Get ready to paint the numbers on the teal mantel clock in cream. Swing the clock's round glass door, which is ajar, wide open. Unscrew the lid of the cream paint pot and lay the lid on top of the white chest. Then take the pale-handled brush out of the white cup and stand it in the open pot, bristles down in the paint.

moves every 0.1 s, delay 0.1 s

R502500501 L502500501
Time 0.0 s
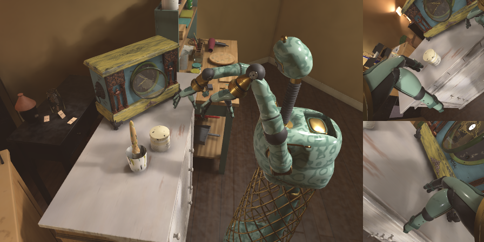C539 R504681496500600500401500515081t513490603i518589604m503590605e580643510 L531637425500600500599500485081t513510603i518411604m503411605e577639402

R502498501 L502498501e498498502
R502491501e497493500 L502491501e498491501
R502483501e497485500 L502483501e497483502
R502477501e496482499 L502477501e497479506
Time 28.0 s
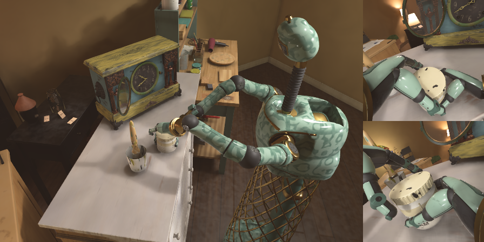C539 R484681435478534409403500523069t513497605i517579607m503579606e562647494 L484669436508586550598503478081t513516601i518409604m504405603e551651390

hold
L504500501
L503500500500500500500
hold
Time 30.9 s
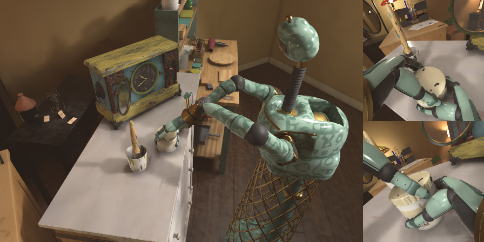C539 R484681435478534409403500523069t513496605i518578607m503578607e562647494 L485669436460587529563503578072t514504605i518419605m504419605e559633403

L503499503499454501500
L503500503499462501500
L504500503500472501500t499470501
L504498502500485500500
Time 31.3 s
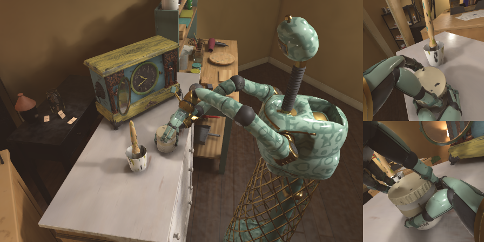C539 R484681436478534409403500524069t514496605i518578607m503578607e562648494 L485668436450587503511503599072t515504605i518420605m504419605e554638425

L504495501500495500500
hold
hold
hold
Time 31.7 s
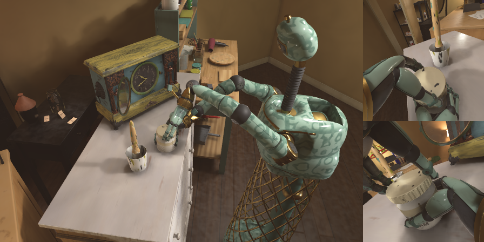C539 R483681436478534409403500524069t514497605i518578607m503578607e562647494 L485667437450587500506503600073t514505605i517420605m504420605e554639427

hold
Lt499469501
hold
hold
L503500499
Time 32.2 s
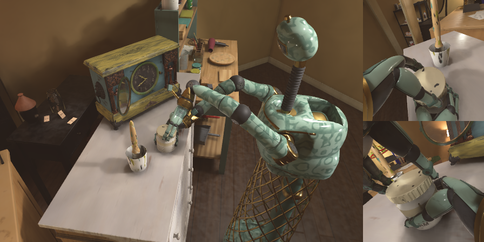C539 R483681436478534409403500524069t514497605i518578607m503578607e562647494 L485667436450587500506503600073t512505605i517420605m504420605e554639427

hold
Rt501545496m500485498
hold
hold
Rt500523502i500486501m500492500 L504497499
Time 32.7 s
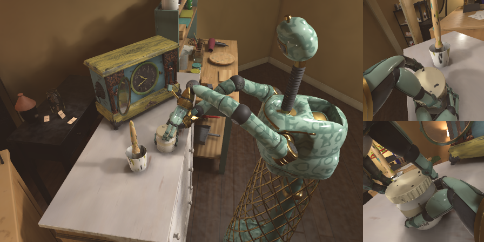C539 R483681435478534409403500523069t513497605i518578607m503578607e562647494 L485667436450587500506503600073t512505605i517420605m504420605e554639427

Rt501500500i500499500m500499500 L503493498
Rt500499500i500501500m500501500 L503490493
Rt500498500i500502500m500502500 L503490485
Rt500498500i500503500m500504500 L503493472
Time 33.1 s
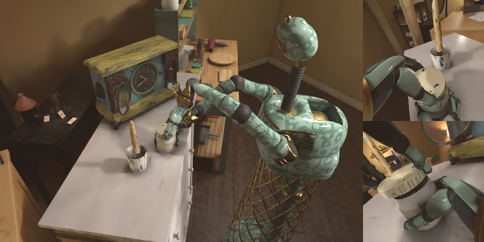C539 R483681436478534409403500523076t513492604i518581606m503580607e562647494 L484663433450587500506503600073t512505605i517420605m504420605e555637425

Rt500497500i500503500m500507500 L503498460
Ri500504499m500507499 L502500453500501500500
Rt500499500i500504499m500506499 L502501452
Ri500505498m500503499 L500506456t501470501
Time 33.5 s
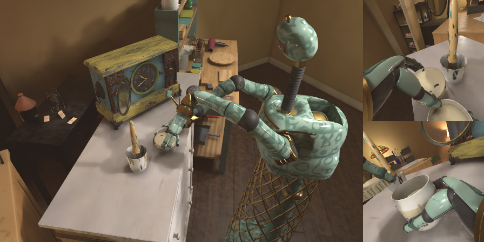C539 R483681435478534409403500523081t513489603i518586605m503587607e562647494 L484662416450587501507503600073t512505605i517420605m504420605e557634413

Ri500505498 L497511460
Rt500501500 L494519465
L492527470
Ri500502499 L494532479
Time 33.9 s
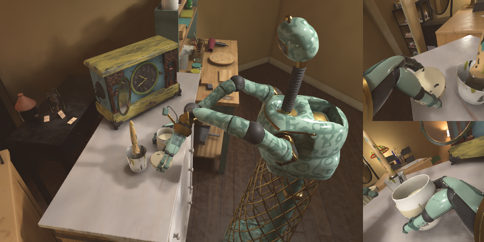C539 R484681435478534409403500523081t513489603i518589604m503589606e562647494 L481671396450587501508503600073t512505605i517420605m504420605e558637398

Ri500501500 L498532488
L501526496500501501500
Rm501501499 L503519500
L504512501500500500500
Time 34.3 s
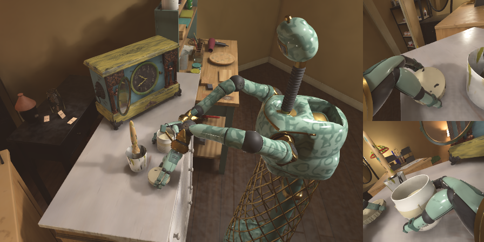C539 R483681435478534409403500523081t513489603i518590604m503589606e562647494 L480683393450586502508503600073t512505605i517420605m504420605e556640394

L503507501
Ri500499500
hold
Lt502470501m499514499
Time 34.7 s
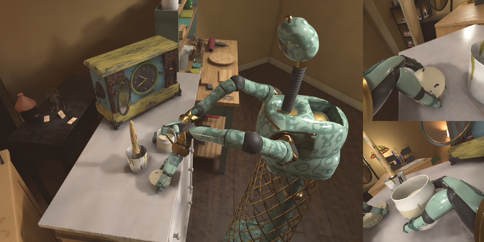C539 R484681436478534409403500523081t513490603i518589604m504590605e562647494 L480684393450586501508503600073t512505605i518420605m504420605e556641394

hold
hold
hold
hold
hold
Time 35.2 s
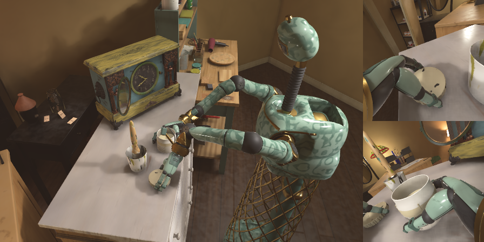C539 R484681435478534409403500523081t513490603i518589604m504590605e562648494 L480684393450587501508504600073t513505605i517420605m503420605e556641394

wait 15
Lt500470502i500523500
hold
hold
L502501502
hold
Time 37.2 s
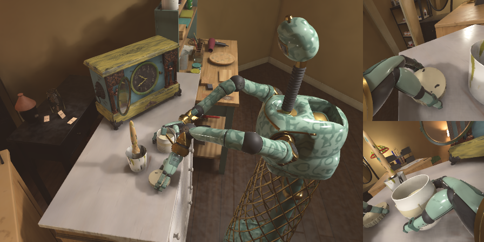C539 R484681435478534409403500523081t513490603i518589604m504590605e562648494 L480684393450587501508504600073t513506605i518421605m504420605e556641394

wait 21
Lt502470502
hold
hold
hold
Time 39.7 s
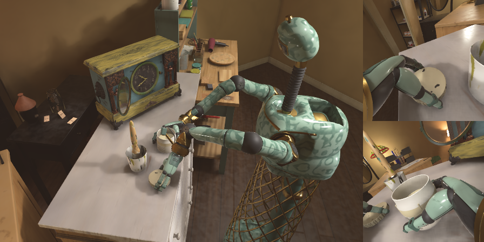C539 R484681435478534409403500523081t513490603i518589604m504590605e562648494 L480684393450587501508504600073t513506605i518421605m504420605e556641394

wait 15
Lt500470502i500522499m500513500
hold
hold
hold
hold
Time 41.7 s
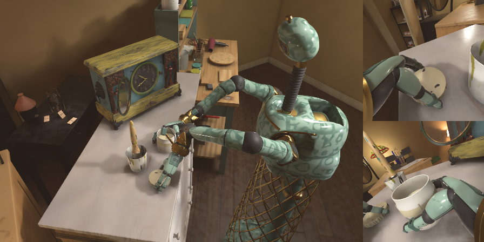C539 R484681435478534409403500523081t513490603i518589604m504590605e562648494 L480684393450587501508503600073t513506605i519421605m504420605e556641394

hold
hold
hold
hold
hold
hold
hold
hold
hold
Lt502470502i499522499
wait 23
R506499511 Lt501481503i499514500m499509500
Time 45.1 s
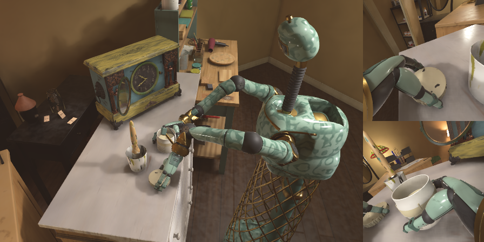C539 R484681435478534409403500523081t513490603i518589604m504590605e562648494 L480684393450587501508504600073t514506605i518421605m504420605e556641394

R509499522 Lt500496501i500503500m500502500
R510499529 Lt500501499i500499500m500499500
R512497532 Lt500502499i500498500m500497500
R520494533 L502500501t500503498i500497500m500496500
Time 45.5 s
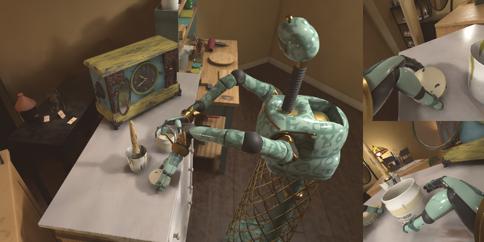C539 R487680447478534409403500524081t513490603i518589604m504590605e564642503 L480684393450587501508503600078t514509604i518419605m504419605e556641394

R528492532 L502498500t500505497i500494500m500493500
R531491528 L502491500t499507497i500490498m500488499
R529492523e517484516 L503482500t499504498m500491499
R519495513 L502476502501503504500t499500500m499496499
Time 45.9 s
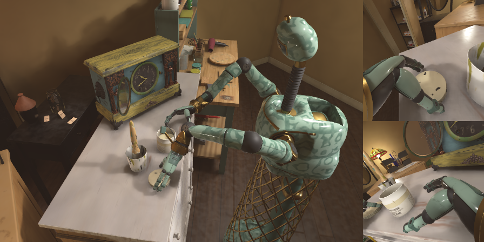C539 R498677460477534409403500524081t513490603i518589604m504590605e573632511 L480681393450587502508503600081t513515601i518410604m504408605e557640394

R508498504 L500474504503506508500t500498502i500499500
L497476505504507511500
L494479506505508513500t500499501
L494480506505509513500
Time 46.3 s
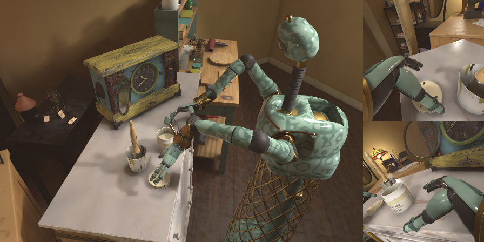C539 R500676461478534409403500523081t513490603i518589604m504590605e574631512 L478671395440579510517500599081t513513602i518408603m503408604e560638391

L495481507505510514500
L496481508505510514500
L497482507505509513500
R503500501 L496483507505509513500
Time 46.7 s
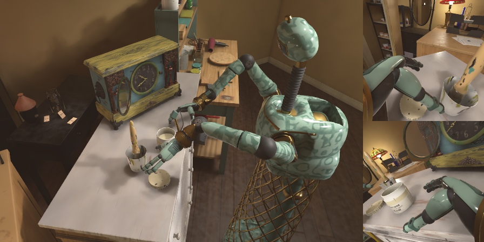C539 R499676461478534409403500523081t513490603i518589604m504590605e574631512 L474661398427562528533497594081t513513602i518409603m503408604e565638384

L495483507505509514500
L495484507505509514500
L495484507505509513500
L496485506504508512500
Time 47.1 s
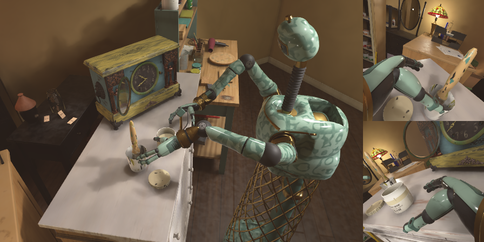C539 R500676461478534409403500523081t513490603i518589604m504590605e573631512 L471653401421544543547498588081t513513602i518409603m503408604e567641380

L497488505504507510500
L499493503502504506500
hold
hold
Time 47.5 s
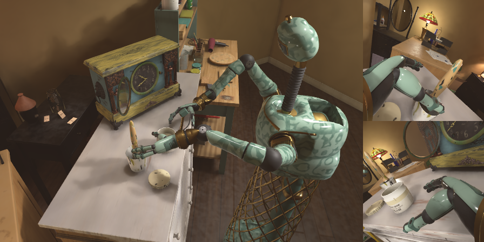C539 R500676461478534409403500523081t513490603i518589604m504590605e574631512 L469649402420534549552500585081t513513602i518409603m503408604e567642378

hold
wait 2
R500500501 L501499502
hold
hold
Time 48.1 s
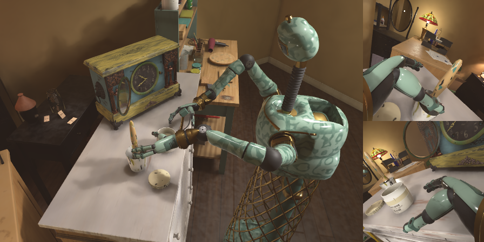C539 R499676461478534409403500523081t513490603i518589604m504590605e573631512 L469649402420534549552500585081t513513602i518409603m503408604e567642378

hold
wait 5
L502500502
hold
hold
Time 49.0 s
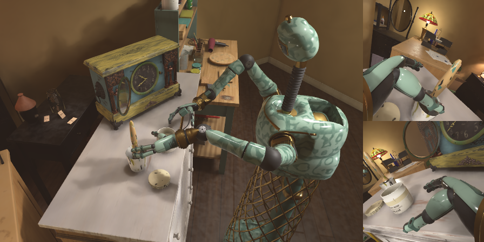C539 R499676461478534409403500523081t513490603i518589604m504590605e573631512 L469649403420535549552500585081t513513602i518409603m503408604e567642379

hold
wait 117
L499501504t500496501i500505501m500503501
L496502507t500488502i500513502m500512501
L493502509
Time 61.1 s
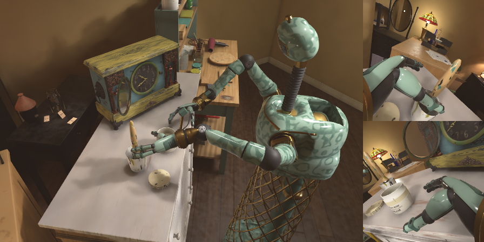C539 R499676461478534409403500523081t513490603i518589604m504590605e573631512 L468649404420535549552500585081t513511603i518412604m503409605e566642380

L492502510i500511500m500512500
L493502509t500489500i500512500m500512500
L494500508t500488500i500512500m500512500
L495500506t500488500i500513500m500512500
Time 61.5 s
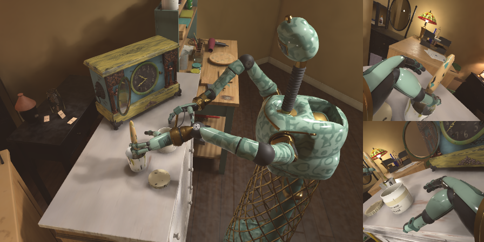C539 R499676461478534409403500523081t513490603i518589604m504590605e573631512 L463650407420535549552500585058t513497605i518428605m503425605e562641384

L496500505t500489500i500505500m500511500
L496500505t500496500i500505500m500505500
L497500504t500497500m500504500
L500500503t500497500
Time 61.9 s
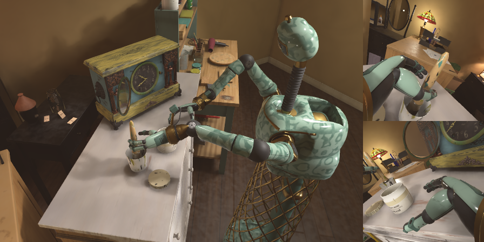C539 R499676461478534409403500523081t513490603i518589604m504590605e573631512 L461650409420535549552500585038t513486605i518436605m503437605e560642387

Lt500498500i500502500
Lt501488498i499508498m500504499
L503499501t500497500i500502500m500501500
Lt499500500i500498500
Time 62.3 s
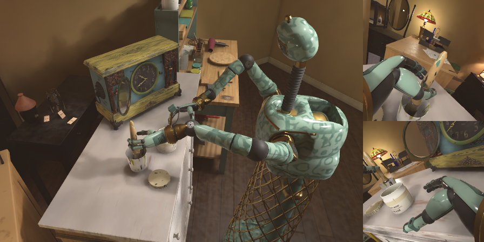C539 R499676461478534409403500523081t513490603i518589604m504590605e573631512 L460650409420535549552500585027t513480604i518442605m503440605e559642387

Lt499504501m500498501
hold
hold
hold
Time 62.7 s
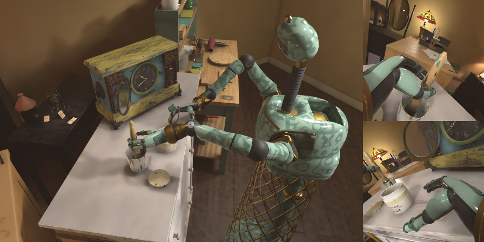C539 R499676461478534409403500523081t513490603i518589604m504590605e573631512 L460650409420535549552500585032t513483605i518438605m503438606e559642387

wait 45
Lt500497500i500501500m500502500
Lt500493500i500504500m500506500
hold
Lt500494500i500504501m500506500
Lt500495500i500504501m500506500
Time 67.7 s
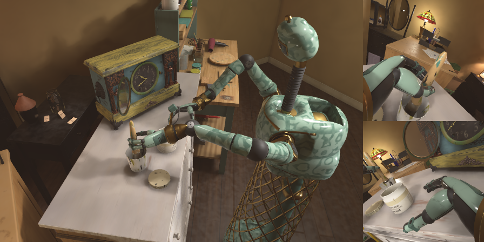C539 R499676461478534409403500523081t513490603i518589604m504590605e573631512 L460650409420535549552500585024t513478605i518441605m503443606e559642387

Lt500498500i500505500m500501500
Lt500500499i500507499
Lt500497499i500504499m500502499
Lt500492498i500504499m500504499
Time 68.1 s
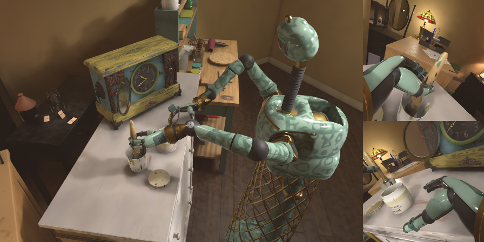C539 R499676461478534409403500523081t513490603i518589604m504590605e573631512 L460650409420534549552500585020t513477605i518446606m503445606e559642387

Lt501487497i500505498m500505498
Lt501485496i499507498m500505498
L503493501
L503482501i499508498
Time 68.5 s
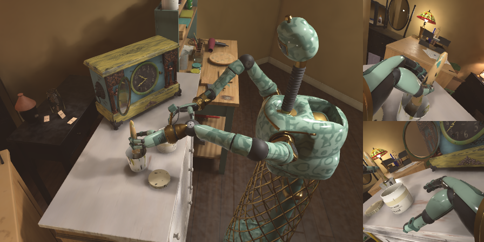C539 R499676461478534409403500523081t513490603i518589604m504590605e573631512 L460650409420535549552500585017t513476605i518446605m503446605e559641388

L503472501t501487497
L503466501
L504464503
L506466505500501500500
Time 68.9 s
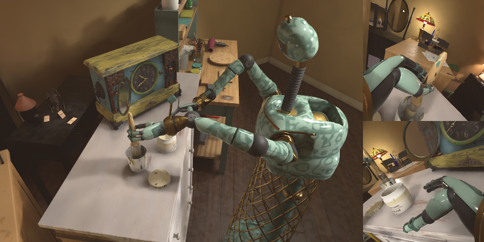C539 R499676461478534409403500523081t513490603i518589604m504590605e573631512 L460637409420535549552500585017t513475605i517446606m503446605e559638393

L514477512500503500500
L524490521500505501500
L531496527500507501500
L534499530500508500500
